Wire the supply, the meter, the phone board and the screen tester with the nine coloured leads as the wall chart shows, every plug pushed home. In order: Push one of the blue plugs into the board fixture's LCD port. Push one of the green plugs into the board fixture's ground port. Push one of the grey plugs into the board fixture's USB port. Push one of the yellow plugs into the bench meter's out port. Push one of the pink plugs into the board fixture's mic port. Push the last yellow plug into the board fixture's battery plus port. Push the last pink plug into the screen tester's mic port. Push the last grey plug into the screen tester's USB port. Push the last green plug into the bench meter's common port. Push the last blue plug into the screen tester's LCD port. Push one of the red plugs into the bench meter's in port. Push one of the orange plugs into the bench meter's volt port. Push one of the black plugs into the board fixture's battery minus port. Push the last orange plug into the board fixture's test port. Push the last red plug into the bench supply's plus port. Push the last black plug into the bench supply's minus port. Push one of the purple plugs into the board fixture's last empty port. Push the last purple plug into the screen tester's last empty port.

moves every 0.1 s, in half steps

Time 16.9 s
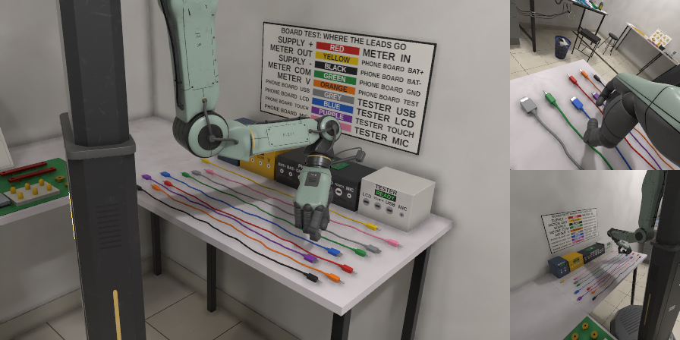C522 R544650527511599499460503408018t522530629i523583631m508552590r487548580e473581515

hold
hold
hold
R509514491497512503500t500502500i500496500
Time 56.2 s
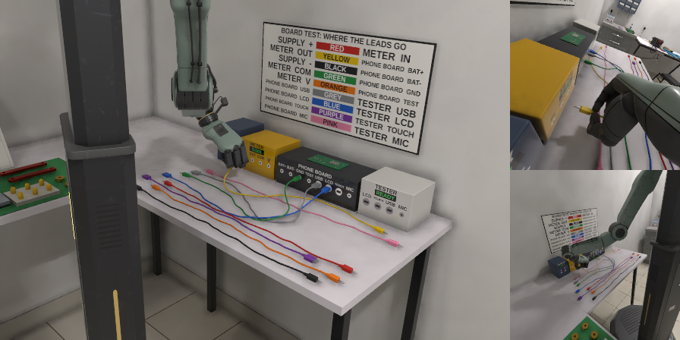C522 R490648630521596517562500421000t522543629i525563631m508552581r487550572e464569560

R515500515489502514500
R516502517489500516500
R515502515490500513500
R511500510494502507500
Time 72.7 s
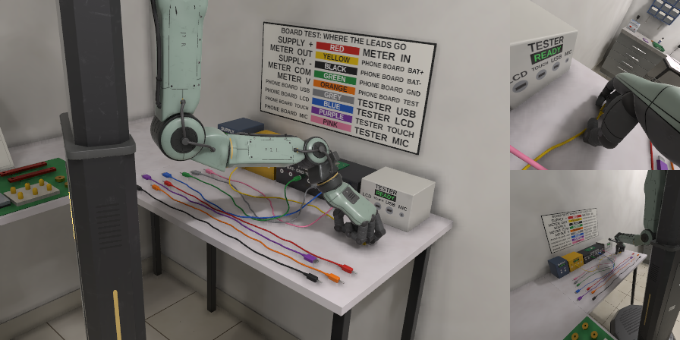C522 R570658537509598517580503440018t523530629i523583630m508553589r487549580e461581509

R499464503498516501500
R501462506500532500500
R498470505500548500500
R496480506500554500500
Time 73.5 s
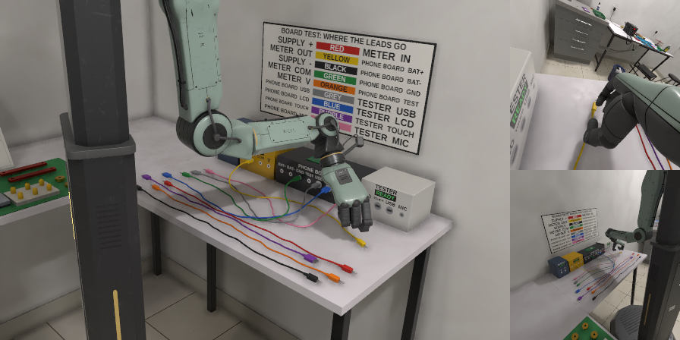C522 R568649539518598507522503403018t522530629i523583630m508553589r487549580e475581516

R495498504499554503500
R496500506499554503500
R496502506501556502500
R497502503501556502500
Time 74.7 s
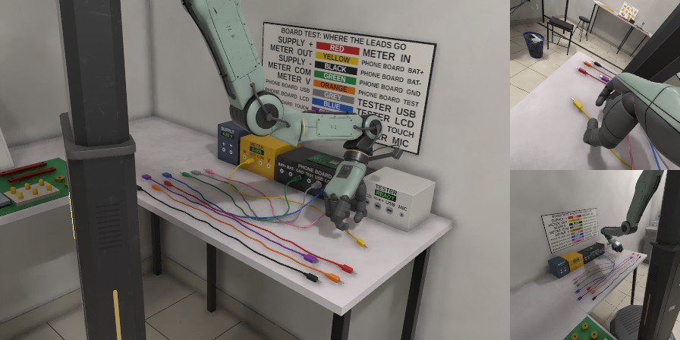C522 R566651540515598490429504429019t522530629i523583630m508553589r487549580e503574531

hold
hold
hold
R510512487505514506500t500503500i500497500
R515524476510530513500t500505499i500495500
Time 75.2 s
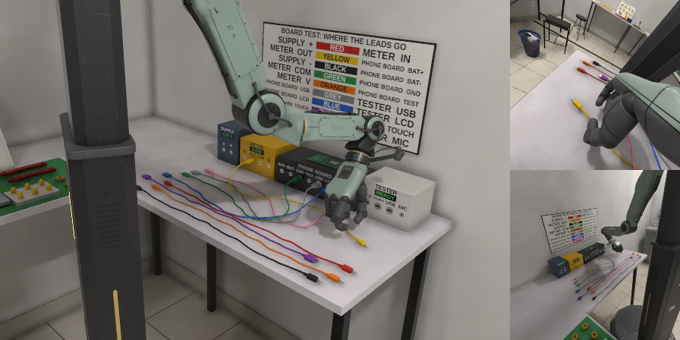C522 R566652540513599490426503433018t522531629i523582630m508553589r487549580e506573531

R517526475514534516500
R513524481515532515500t500503500i501495500
R507520490510520508500i501495500
R499514498i501495500
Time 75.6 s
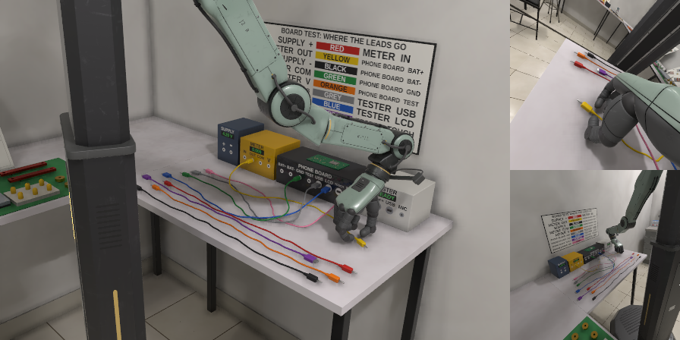C522 R569658536501600498413500451010t522535629i524576630m508553589r487549580e518567530

R498508501t500502500i500495500
Rt500503500i500495500
R502502499t500504500i500495500
Ri501495500
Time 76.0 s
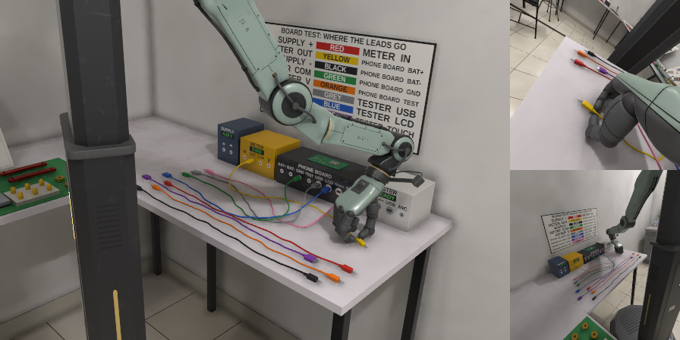C522 R569659536501600498413500451004t522538629i524570630m508553589r487549580e519566530

Rt500503500i501495501
Rt500504500i501496501
Rt500504500i500496500
Rt500505500
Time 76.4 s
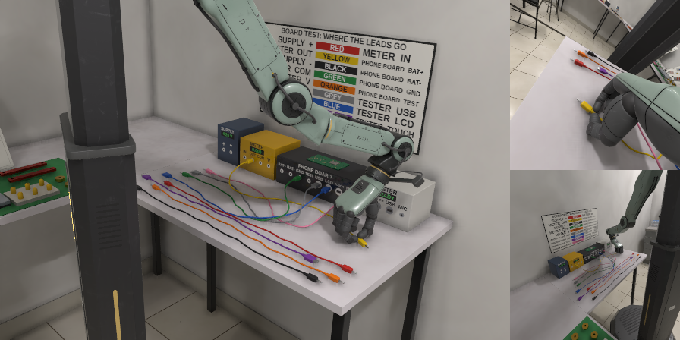C522 R569659536502600498413501451000t522542629i525564631m508553589r487549580e519567530

Rt500501499
Rt501504498i501496498m500500498r500500498
Rt501507496i501493496m500500496r500500496
Rt501508496i501492496
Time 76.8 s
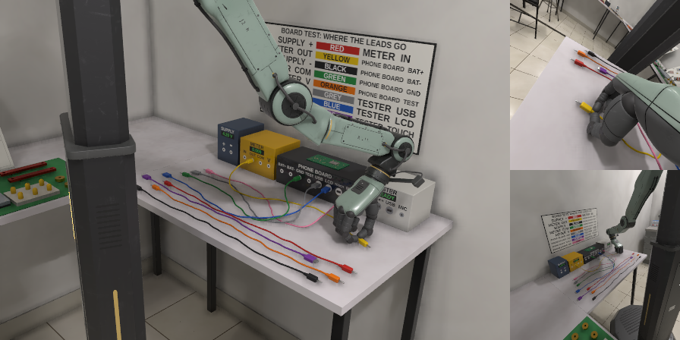C522 R569659536502600498413501451000t522544629i525563630m508553587r487549578e519567530

R500496500m500500496r500500496
R502490499500498500500m500500496r500500497
R502484499499494498500t501507497m500500496r500500497
R502480499499488494500t501504498i501496498m500500496r500501497
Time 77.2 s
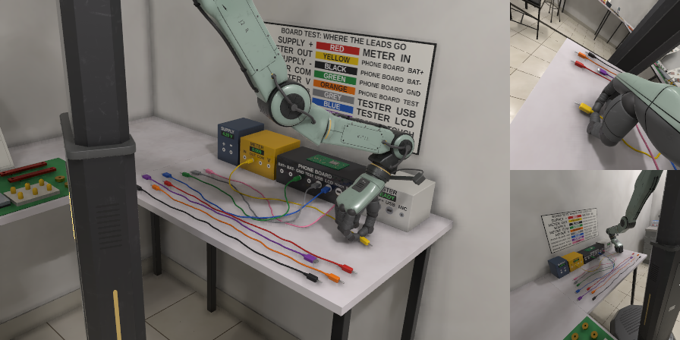C522 R569657536502600498414501449000t522544629i525562630m508553582r487549573e517568530

R502476499499480487500
R501470502497472484500
R500468504500468480500m500500501r500500501
R499468507501464478500
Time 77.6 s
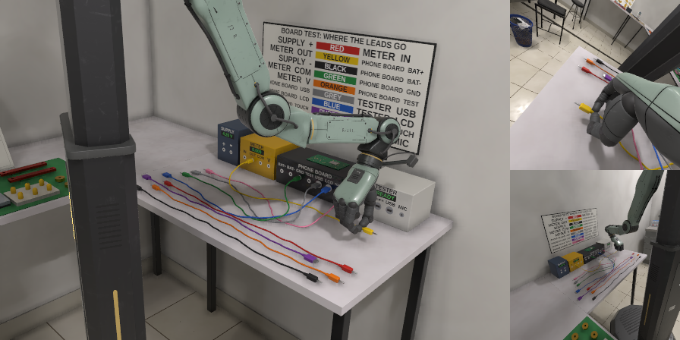C522 R570650536514599500426510434000t522543629i525562631m508553580r487550572e505574528

R492466517501460478500
R483462530503458481500
R469462544502456484500
R456466557499454487500
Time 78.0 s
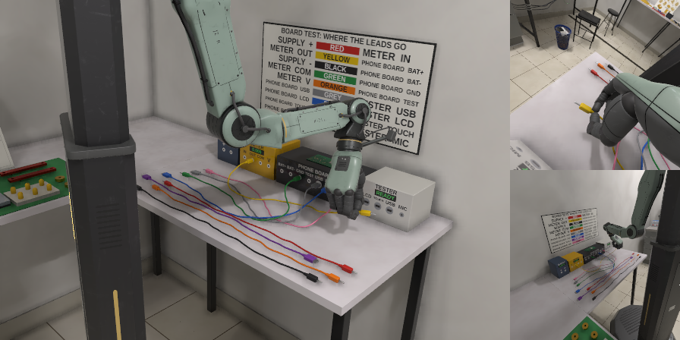C522 R567642543527596508453521414000t522543629i525562631m508553581r487550572e488579524

R443474569497452493500
R437480579494452496500
R433486585493454499500
R429492587491454500500
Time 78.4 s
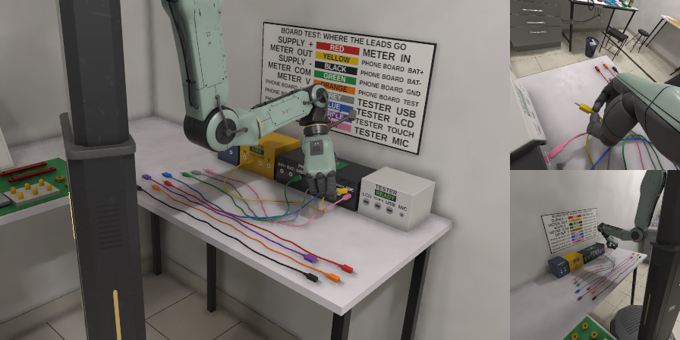C522 R553637559527595514487518403000t522543629i525562631m508553581r487550572e478581521

R427496587490454498500
R426498590492454497500t501506497i501495497r500500499
R427502592493456499500t501507497i501494497m500500499r500501498
R427508592493456499500m500500498
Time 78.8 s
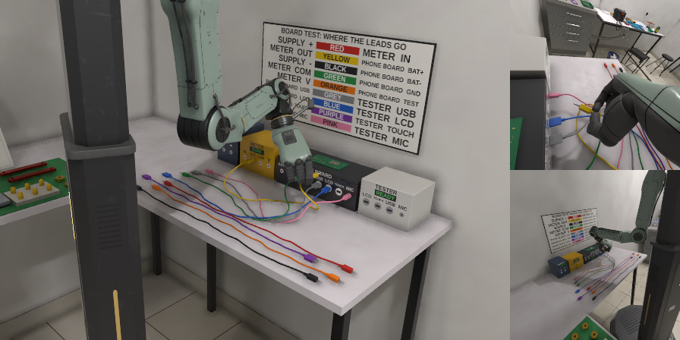C522 R537636579524596515521510403000t522544628i526562631m508553581r487550571e474581523

R427516592492458497500t500504498i500496498
R428522589492460497500m500500501r500500501
R437528579495466498500
R449530567497472499500m500500502r500499502
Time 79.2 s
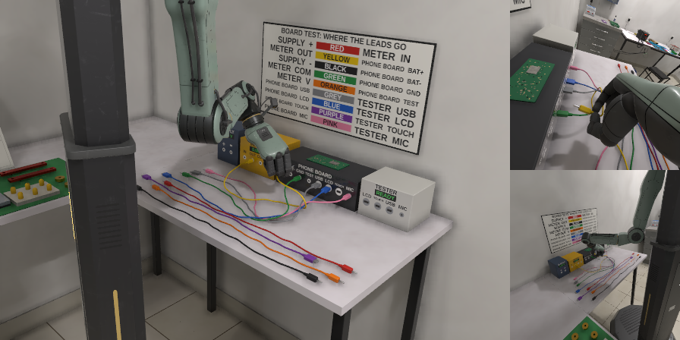C522 R522641597523596515548502412000t522544629i525562631m508553580r487551571e472580530

R460530553499478498500
R469526538500484500500
R479520527500488500500
R486516517500492500500
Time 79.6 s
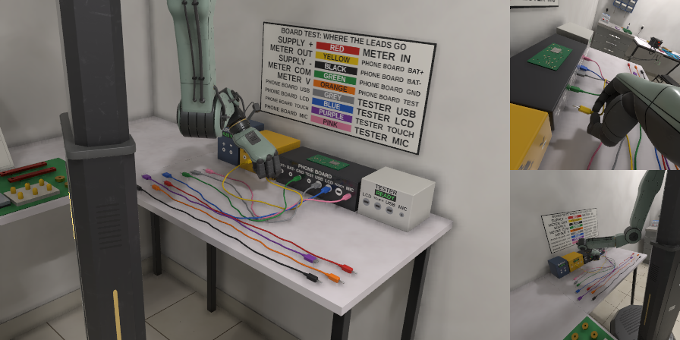C522 R514647607523596517559500420000t522544629i525562631m508553581r487550573e471579535

R493510508501496502500
R497504503501498502500
hold
hold
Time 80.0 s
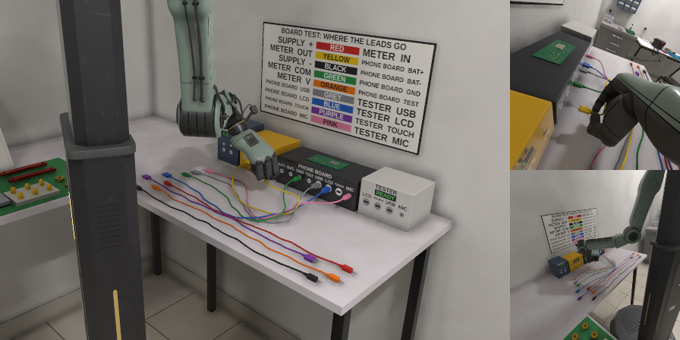C522 R513648608522596517561500421000t522544629i525562631m508553581r487550573e471579536

R504500509493500510500
R509504516486500517500
R513504518485500520500
R511506515486500517500
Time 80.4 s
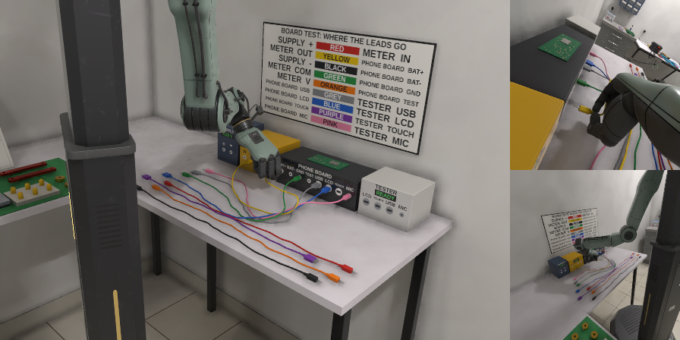C522 R515649610512599509561500421000t522544629i525562631m508553581r487550573e473577543

R509502511492502510500
R507498510
R506498508
R506500508
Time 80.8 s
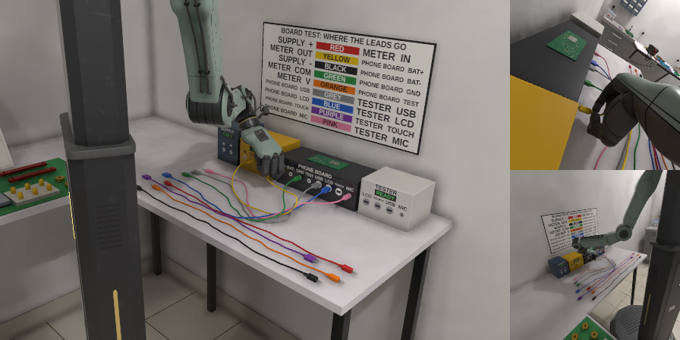C522 R516649612507600505561500420000t522544628i525563631m508553581r487550573e475575549

R509500509
R510498513
R511498515
R513496518t503505498i501495497r500500499
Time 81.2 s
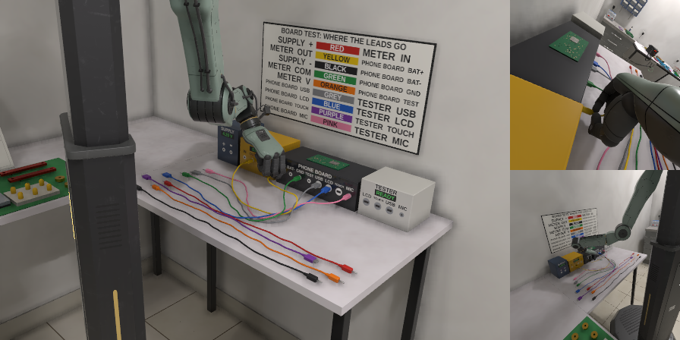C522 R517650613507600505561500420000t520544628i525563631m508553581r487550573e476574550

R514494522t503506498i501494497m500500499
R518494525t503506498i502492495m500500498r500501498
R519494527
R518494529t504505498i502488493m500501497r500501497
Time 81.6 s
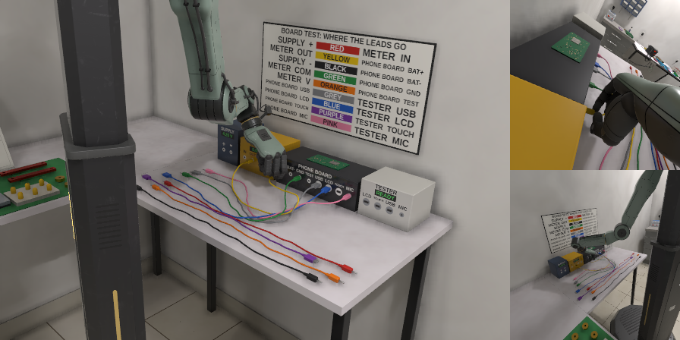C522 R518649614507600505560499420000t516547628i525567634m508553580r487550571e476573552

hold
hold
Rm500500498r500501499
hold
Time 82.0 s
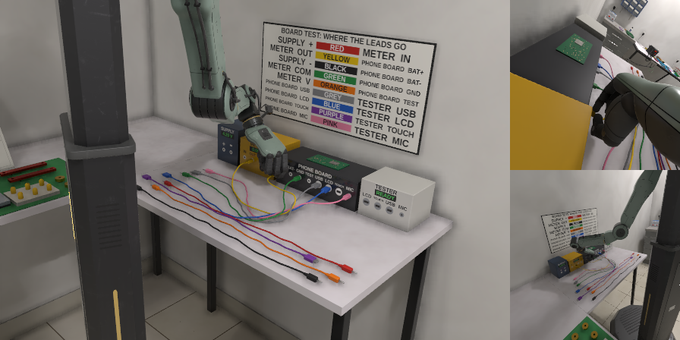C522 R519649616507600505561500420000t515545629i524566633m508554577r487551568e477573553

hold
R509496516
hold
R509494516
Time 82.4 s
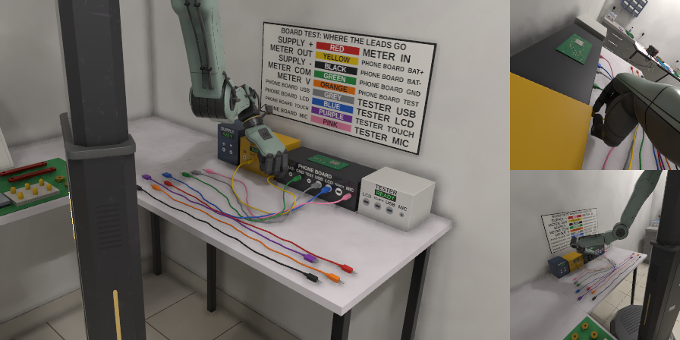C522 R519649616507600505560500420000t515544629i524566633m508554576r487552568e477572554

R511492515
R512494512
R512496512
R511500510
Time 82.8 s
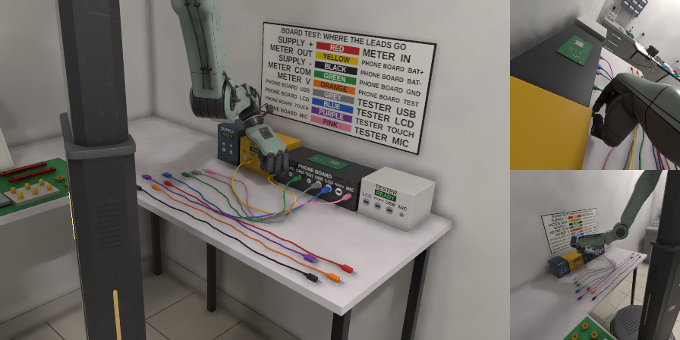C522 R519649616507600505561500420000t515544629i524566633m508554576r487552568e477572553

R511502510
R509504511
R508504512
R507504515
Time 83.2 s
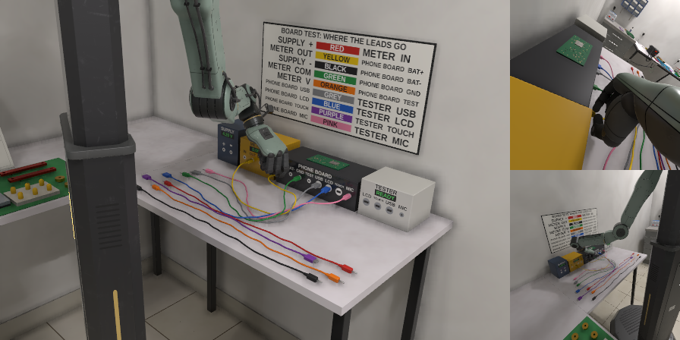C522 R519649616507600505561500420000t515544629i524566633m508554576r487552568e477572553

R505502515
hold
R508500514
hold
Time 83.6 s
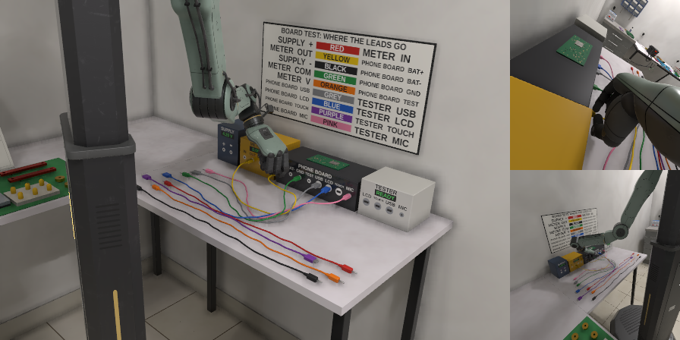C522 R519649616507600505561500420000t515544629i524566633m508554576r487552568e477572553

hold
R505500515
R503500516
R503500516
R504498518
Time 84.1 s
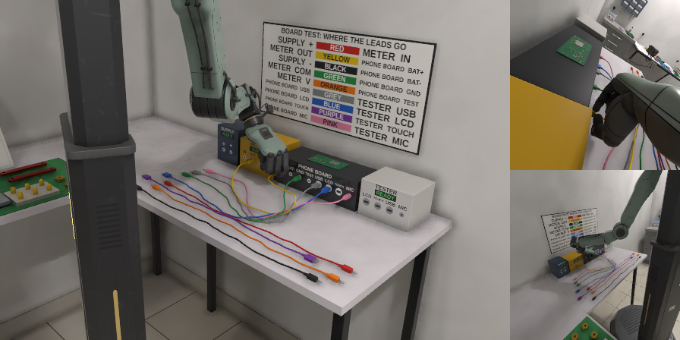C522 R519649616507600505560500420000t515544629i524566633m508554576r487552568e477572554

R505496515
R507494515
R508494512
R511496510
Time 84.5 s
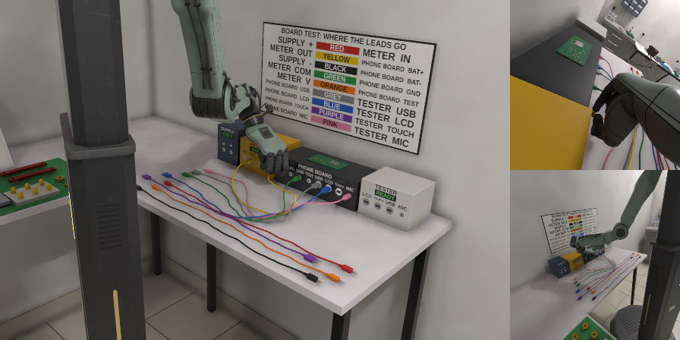C522 R519648616507600505561500420000t515544629i524566633m508554576r487552568e477572553

R513498510
R512500508
R511504510
R509506511
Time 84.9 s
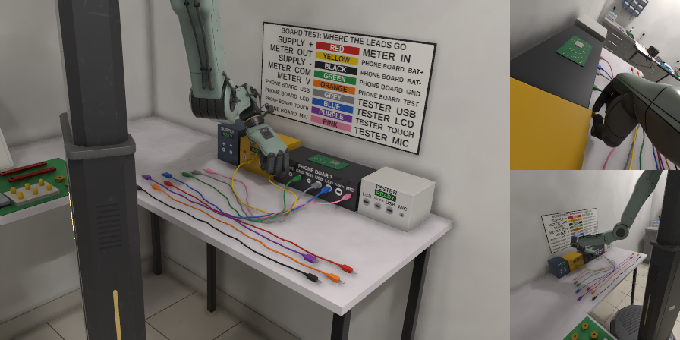C522 R520649616507600505561500421000t515544629i524565633m508554576r487552568e477573553

R508506512
R506508513
R505506515
R503506516
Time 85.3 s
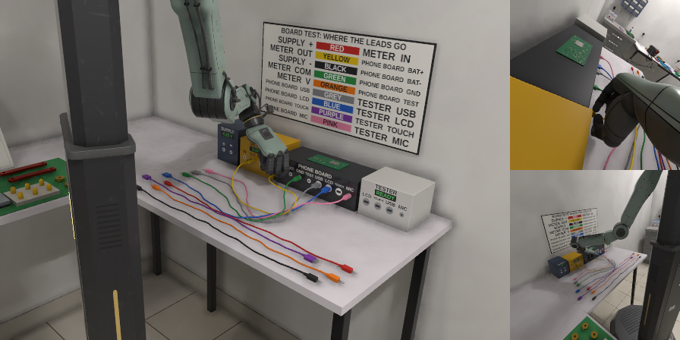C522 R520649616507600505561500420000t515544628i524566633m508554576r487552568e477572553

R501504517
R501502517
R505500515
R506498513
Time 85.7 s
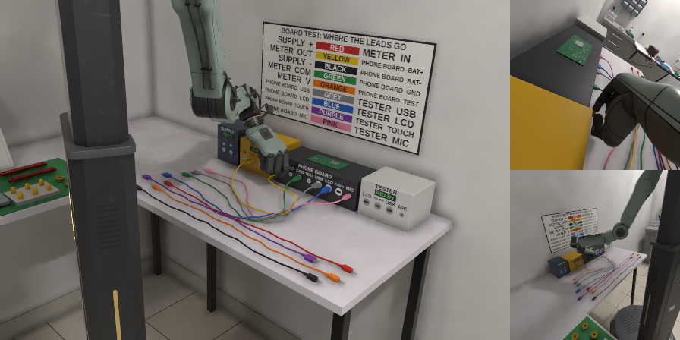C522 R519649616507600505560500420000t515545628i524566633m508554576r487552568e477572554

hold
R507500515
hold
hold
